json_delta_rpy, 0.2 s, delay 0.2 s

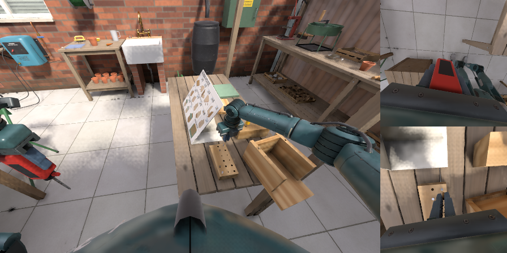R 570 -183 105, 12 -3 -99, 32 -94 7, 6. L 296 397 320, -1 -1 -100, 1 -100 1, 42. Base. Head 0 44. Camera 112 0 633, 72 0 -70, 0 -100 0

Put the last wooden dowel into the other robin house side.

{"right": {"position": {"x": -3.3, "y": -44.1, "z": 17.1}, "rotation": {"roll": -2.6, "pitch": -6.7, "yaw": -0.5}, "grip": 0.00}, "left": {"grip": 0.29}}
